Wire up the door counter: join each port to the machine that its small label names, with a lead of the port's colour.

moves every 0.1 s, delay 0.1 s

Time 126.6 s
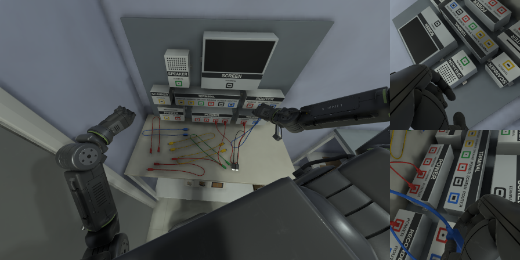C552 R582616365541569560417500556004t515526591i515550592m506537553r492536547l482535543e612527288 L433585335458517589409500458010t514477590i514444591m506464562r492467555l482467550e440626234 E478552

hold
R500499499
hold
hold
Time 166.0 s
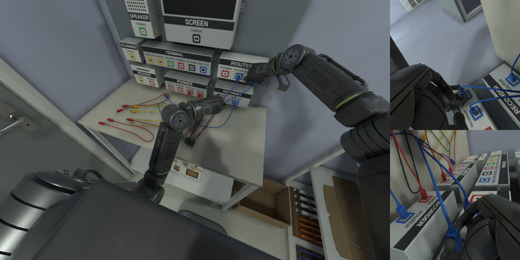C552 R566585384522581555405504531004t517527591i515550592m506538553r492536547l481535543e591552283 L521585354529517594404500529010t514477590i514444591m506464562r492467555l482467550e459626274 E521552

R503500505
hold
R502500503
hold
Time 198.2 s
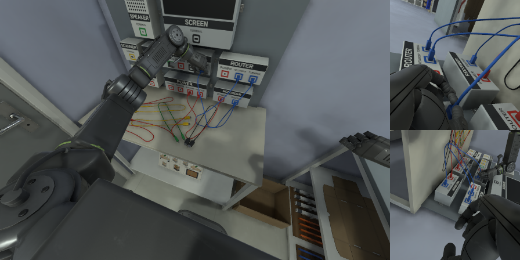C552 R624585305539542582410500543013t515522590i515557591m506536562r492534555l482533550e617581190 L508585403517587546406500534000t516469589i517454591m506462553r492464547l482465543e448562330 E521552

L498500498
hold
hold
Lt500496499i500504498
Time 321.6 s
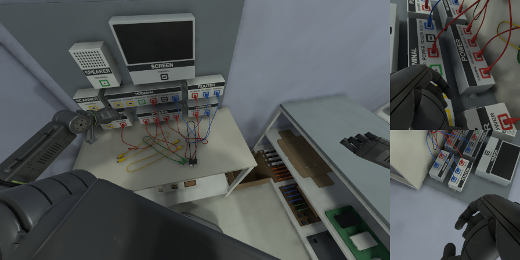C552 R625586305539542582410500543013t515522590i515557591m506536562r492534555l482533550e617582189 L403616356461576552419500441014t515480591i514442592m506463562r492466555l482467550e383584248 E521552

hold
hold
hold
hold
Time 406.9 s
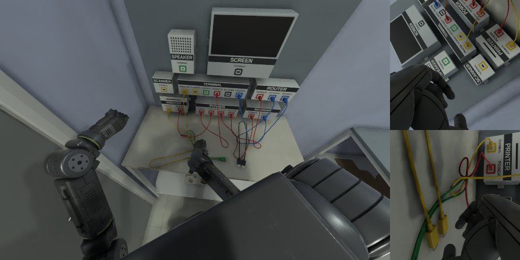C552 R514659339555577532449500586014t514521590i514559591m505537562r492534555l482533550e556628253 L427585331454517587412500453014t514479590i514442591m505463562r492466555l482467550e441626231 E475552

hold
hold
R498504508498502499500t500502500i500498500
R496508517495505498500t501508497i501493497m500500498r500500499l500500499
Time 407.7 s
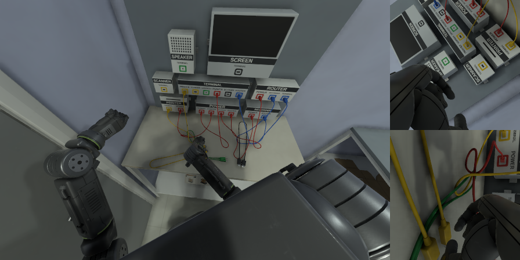C552 R513663346560577523456508589005t514527588i515552589m505536561r492534554l482533549e549629260 L427585331454518587412500453014t514479590i514442591m505463562r492466555l482467550e441626231 E475552

R500506500
hold
hold
hold
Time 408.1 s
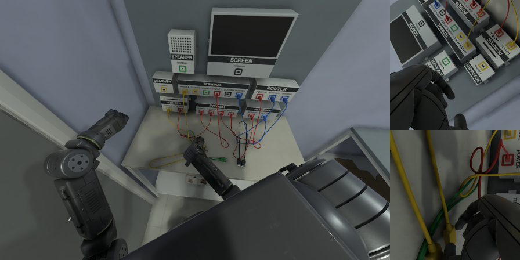C552 R512666347560577522456509590012t514522591i514557592m505537562r492534556l482533550e547629262 L427585331454517587412500453014t514479590i514442591m505463562r492466555l482467550e441626231 E475552

Rt500503500i500497500
Rt500505500i500495500
Ri501495500
Ri501495500
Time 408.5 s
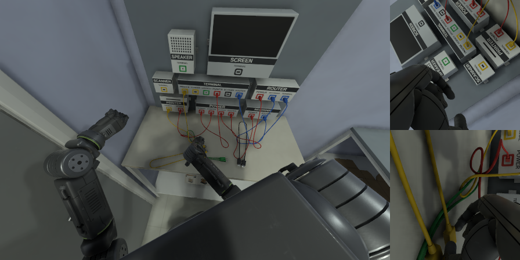C552 R512666347560577522456508590007t514525591i515554592m505537562r492534556l482533550e547629262 L427585331454517587412500453014t514479590i514442591m505463562r492466555l482467550e441626231 E475552

Rt500499500i500499500
Rt500500498i500497498r500500499l501500499
Rt501502498i501496498m500500497r500500497l501500498
hold
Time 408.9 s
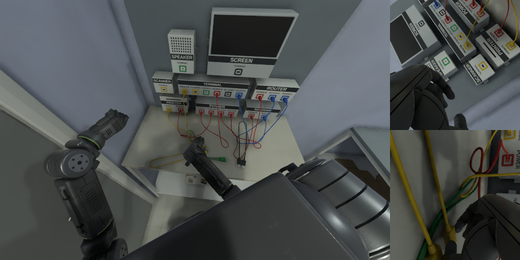C552 R512666347560577522456508590006t514525590i515552591m505537562r492534555l482533550e547629262 L427585331454517587412500453014t514479590i514442591m505463562r492466555l482467550e441626231 E475552

Rt501504499i501496499l500500498
Rm500500497r500500498l500500498
Rr500500498
Rt500505498m500500497r500500498l500500498
Rm500500497r500500498
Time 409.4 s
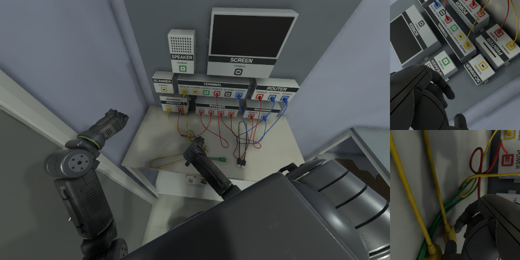C552 R512665347560577522456508590006t515525590i516551592m505537557r492534552l482533547e547629262 L427585331454517587412500453014t514479590i514442591m505463562r492466555l482467550e441626231 E475552

hold
R501500499i500496498m500501498r500501498l500501498
hold
hold
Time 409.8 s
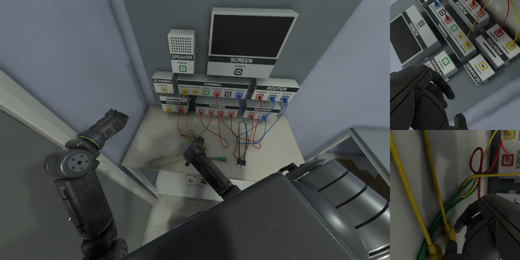C552 R512666347560577522456508590006t514526590i515551592m505537554r492534549l482534545e547629262 L427585331454517587412500453014t514479590i514442591m505463562r492466555l482467550e441626231 E475552

R501500499500501500500
R500500503500499500500t502504498r500501499
R499500510500495500500
R499500514500492500500
R499500515500492500500
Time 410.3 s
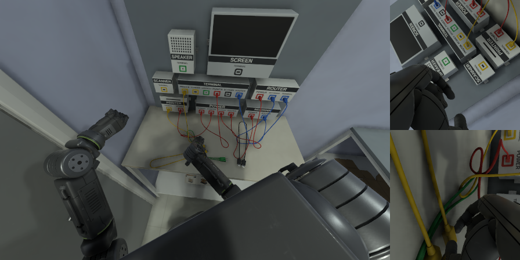C552 R512666348560577523455509589006t514526590i515551591m505538554r492535548l482534544e547628263 L427585331454517587412500453014t514479590i514442591m505463562r492466555l482467550e441626231 E475552

R499500512500494500500
hold
hold
hold
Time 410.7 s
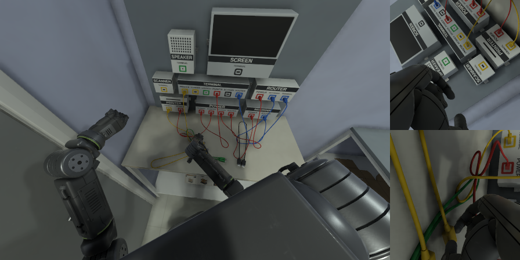C552 R511666353558577527448509585006t514526590i515551591m505538554r492535548l482534544e549628266 L427585331454517587412500453014t514479590i514442591m505463562r492466555l482467550e441626231 E475552

hold
Rt500502499i500498499
Rt499500500i500499500
Rt500499500i500501500
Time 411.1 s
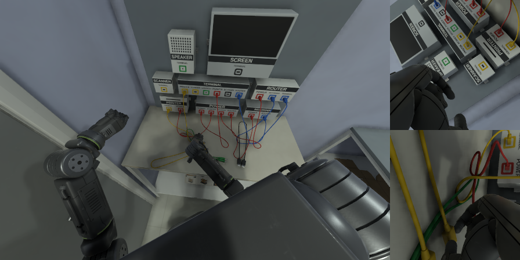C552 R511666353558577527448509585006t514526590i515551591m505538554r492535548l482534544e549628266 L427585331454517587412500453014t514479590i514442591m505463562r492466555l482467550e441626231 E475552

Rt500498500i500502500
Rt501497500i500503500
Rt500496500i499503500
Rt500496500i499506500m500499503r500499502l500499502
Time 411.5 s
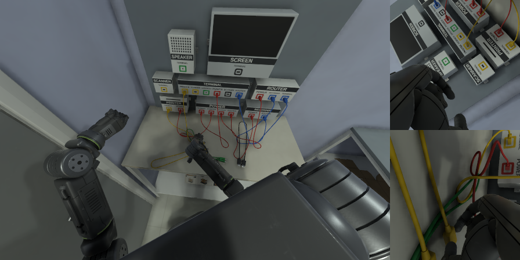C552 R511666353558577527448509585010t514523590i515553592m505538554r492535548l482534544e549628266 L427585331454517587412500453014t514479590i514442591m505463562r492466555l482467550e441626231 E475552

Rt500498500m500500505r500499504l500499503
Rm500500505r500499503
Rm500500505
Rr500500502l500500501
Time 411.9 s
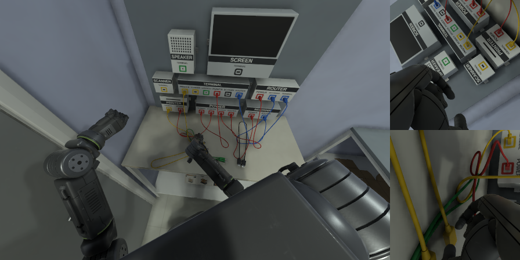C552 R511666353558577527448509585015t514520590i514558592m505537559r492534551l482533546e549628266 L427585331454517587412500453014t514479590i514442591m505463562r492466555l482467550e441626231 E475552

Rm500499503l500500501
R500496499502500501500l500500501
R500490499504501502500m500500501r500500502l501500501
R500487498505502503500r500500502l501500503
R500488498506503503500l500500501
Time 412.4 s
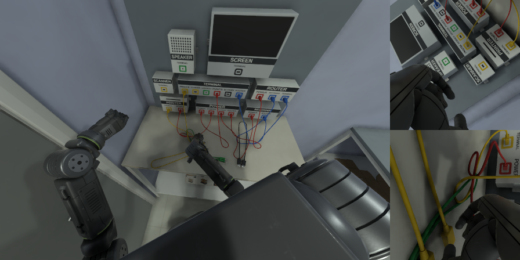C552 R511664353557577529448507585014t514520590i514558592m505536562r492534553l482533548e549628266 L427585331454517587412500453014t514479590i514442591m505463562r492466555l482467550e441626231 E475552

R500492498505502502500r500500501l500500501
Rl500500501
hold
R500499499501500500500
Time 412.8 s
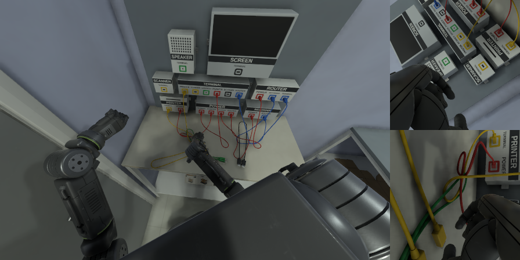C552 R511661353556577532450500587014t514520590i514558592m505537563r492534555l482533550e550628264 L427585331454517587412500453014t514479590i514442591m505463562r492466555l482467550e441626231 E475552

hold
hold
hold
R501501500497499499500t500502500i500498499
R501504500495498497500t500508498i501492497m500500498r500500499l500500498
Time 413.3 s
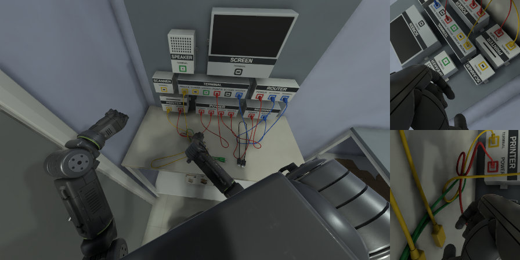C552 R511661353556577532450500587014t514520590i514558592m505537563r492534555l482533550e550628264 L427585331454517587412500453014t514479590i514442591m505463562r492466555l482467550e441626231 E475552

R502506500494498496500t500503499i500497499m500500499r499500500l500500499
R501507500495498497500t501509497i502492497m500500498r500500498l500500498
R501508500496499498500t500497502i499503502m500500501r500500501l500500501
R501508499t500496502
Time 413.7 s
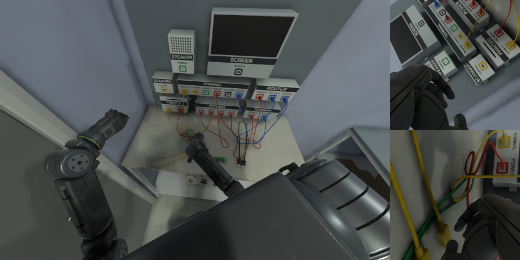C552 R512664353558576528448508585004t515527588i516552589m505537561r492534554l482533549e549628265 L427585331454517587412500453014t514479590i514442591m505463562r492466555l482467550e441626231 E475552

R501506499
hold
R500500499i500501500
hold
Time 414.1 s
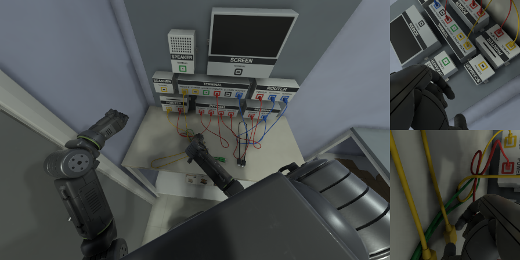C552 R512666353558576528448509585012t514522591i514557592m505537562r492534556l482533550e549628266 L427585331454517587412500453014t514479590i514442591m505463562r492466555l482467550e441626231 E475552

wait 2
Rt500503500i500497500
Rt500505500i500495500
hold
Ri500495500
Rt500499500
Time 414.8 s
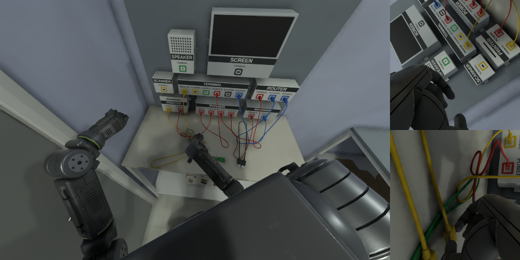C552 R512666353558576528448509585006t514526591i515553592m505537562r492534556l482533550e549628266 L427585331454517587412500453014t514479590i514442591m505463562r492466555l482467550e441626231 E475552

Rt500499499i500498499m500500499r500500499l501500499
Rt500501498i500498498m500500497r500500497l501500498
Rt501504498i501497498
Rm500500497l500500498
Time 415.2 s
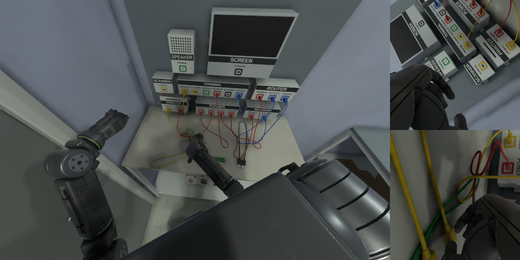C552 R512666353558576528448509585006t514525590i515551591m505537560r492534554l482533549e549628266 L427585331454517587412500453014t514479590i514442591m505463562r492466555l482467550e441626231 E475552

Rm500500497r500500498l500500498
Rr500500498l500500498
Ri500497499m500500498r500500498
R501500501r500501498l500501499
R503499506500499500500l500501499
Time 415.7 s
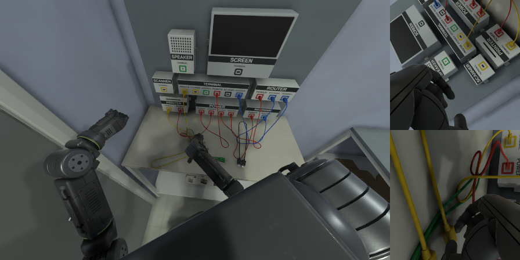C552 R512666353558576528448509585005t514526590i515551591m505537557r492534551l482533546e549628266 L427585331454517587412500453014t514479590i514442591m505463562r492466555l482467550e441626231 E475552

R507499512500498500500m500501499l500501499e511498515
R509500516500497500500r500501499e517496521
R509500517501497500500i501496499l500500499e516496521
R506500511m500500499
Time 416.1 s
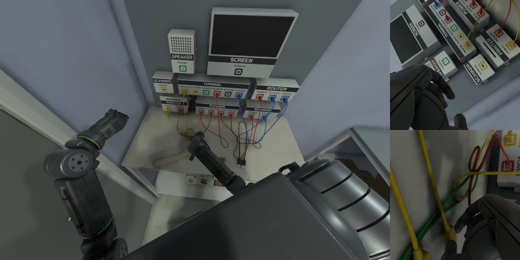C552 R514665357558576529446509584006t515526590i515551591m505537556r492535550l482534545e552627270 L427585331454517587412500453014t514479590i514442591m505463562r492466555l482467550e441626231 E475552

hold
Rt500504499i500495498r499500499
hold
hold
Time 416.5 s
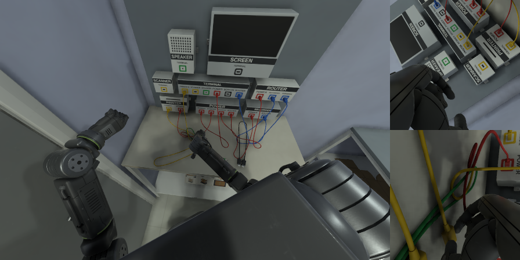C552 R515665359557576530445509583006t514525590i515550592m505537555r492535549l482534544e554627273 L427585331454517587412500453014t514479590i514442591m505463562r492466555l482467550e441626231 E475552

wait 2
Rt500503499i500498499m500500501r500500501l500500501
Rt500498500i500504499m500499505l501498502
Rt500495501i499507500m500500505r501499506l501499505
Ri499508500m500500505
Rt500497500m500500504r500499504l500500503
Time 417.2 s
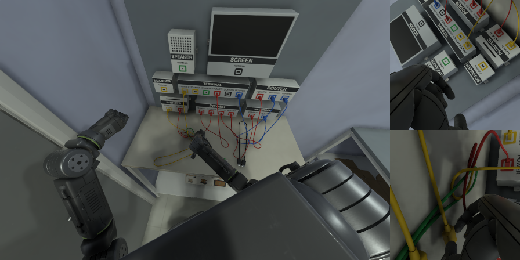C552 R515665359557576530445509583009t514524590i515554591m505537559r491535551l482533546e554627273 L427585331454517587412500453014t514479590i514442591m505463562r492466555l482467550e441626231 E475552

Ri500502500
Rr500500501l500500501
Rr500500501
hold
R500498500
R500493499502500502500
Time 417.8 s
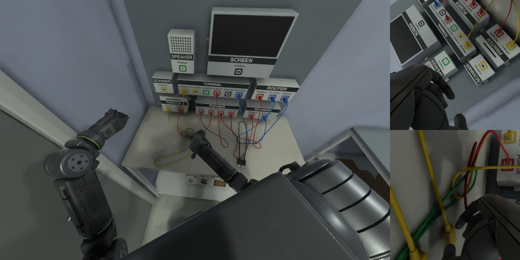C552 R515665359557576530445508583014t514521590i514558591m505537562r492534555l482533550e554627273 L427585331454517587412500453014t514479590i514442591m505463562r492466555l482467550e441626231 E475552

R500488499504500503500
R500487498505500504500
R500489498505500503500
R500494498504500502500
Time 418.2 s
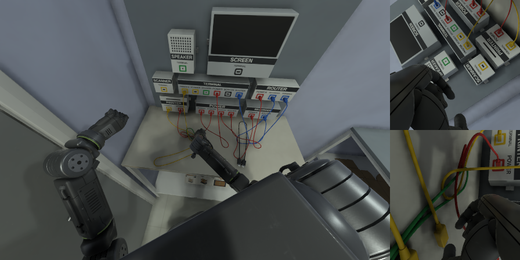C552 R514662359555577533445503583014t514521590i514558591m505537562r492534555l482533550e555627272 L427585331454517587412500453014t514479590i514442591m505463562r492466555l482467550e441626231 E475552

hold
hold
hold
R499506498499499499500t500502500i500498500
R499513498497498498500t501506498i501494498m500500498r500500498l500500499
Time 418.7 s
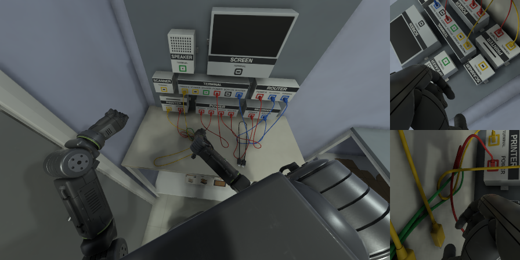C552 R514661359554577535445500583014t514521590i514558591m505537562r492534555l482533550e556627270 L427585331454517587412500453014t514479590i514442591m505463562r492466555l482467550e441626231 E475552

R499516498t500503499i500498499m499500500r500499500l501500500
R499515498t500499500i500501500l501500500
Rm500500501r500500501
R500504499
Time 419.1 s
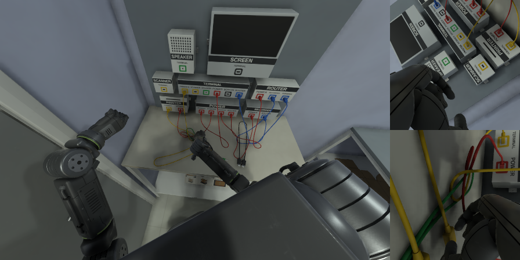C552 R514666359555576534444503582009t514524589i515556590m505536562r492533555l483533550e555627271 L427585331454517587412500453014t514479590i514442591m505463562r492466555l482467550e441626231 E475552

hold
Ri500501501
hold
Rt500502500i500498501
Rt500504501i500496501
hold
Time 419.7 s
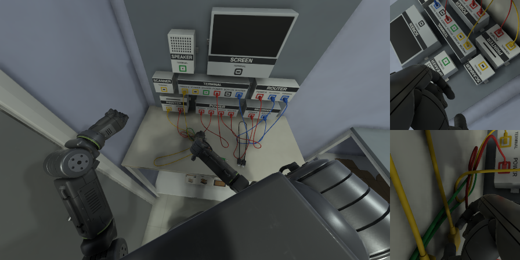C552 R514667359554577534443503582011t514522590i514556591m505537562r492534555l483533550e555627271 L427585331454517587412500453014t514479590i514442591m505463562r492466555l482467550e441626231 E475552

Rt500504500i500495500
Ri500495500
Rt500499500i500499500
Rt501508495i502491495m500500499r500500499l500500499
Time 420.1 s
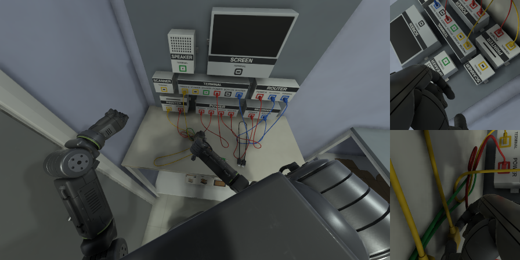C552 R514667359554577535443503582006t514526591i515553592m505537562r492534555l483533550e555627271 L427585331454517587412500453014t514479590i514442591m505463562r492466555l482467550e441626231 E475552

Rt502518489i504482488m500500497r500500497l500500498
Rt504525484i506477483
Ri505477483m500500497l500500498
Rt504525484i506476483m500500497r500500498l500500498
